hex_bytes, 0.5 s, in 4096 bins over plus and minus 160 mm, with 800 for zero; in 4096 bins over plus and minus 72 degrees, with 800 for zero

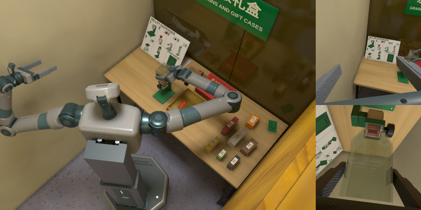R -32 1558 1151, -57 61 55, -70 0 -72, 104. L -689 1225 979, 55 37 75, 83 -24 -50, 128. Base. Camera 1848, -4 87 50, 100 4 0

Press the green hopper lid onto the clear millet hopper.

8467F36D58008008001727FF7FD7FD800800800000800800800
